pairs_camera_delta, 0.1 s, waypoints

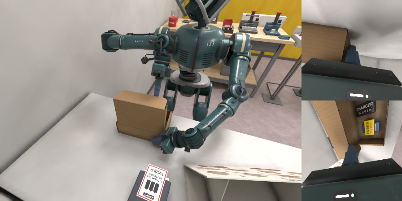R 26 -31 624, -15 97 19, 26 -15 95, 0. L 16 190 682, -69 23 69, -46 59 -67, 0. Base. Camera 628, 0 -75 -66

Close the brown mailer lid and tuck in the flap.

R: position x=-1 y=+22 z=+14 rotation rx=-0.2 ry=-0.3 rz=+0.1 | L: position x=+0 y=+0 z=-1 rotation rx=-0.2 ry=+0.0 rz=+0.1 grip=+1 | base forward=+0 left=+0 turn_left=+0.0
